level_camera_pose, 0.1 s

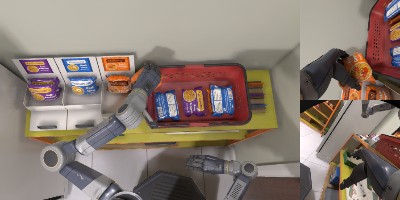R 224 1334 34, -49 87 8, -86 -50 12, 96, tips 15 -12 123, 21 106 124, 4 106 125, -13 107 122, -28 104 102. L -11 995 361, -19 80 57, -73 27 -63, 78, tips 16 14 122, 21 -81 125, 4 -76 126, -13 -73 122, -28 -75 110. Base. Camera 2061, 0 96 26, 100 0 0
R556833259451587508414450512096t500500500i500500500m500500500r500500500l500500500 L497749340481580557427527437078t500500500i500500500m500500500r500500500l500500500 B500500500

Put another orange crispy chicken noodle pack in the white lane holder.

L492750340481573566418525448063t499494502i500503500r500501500l500501500
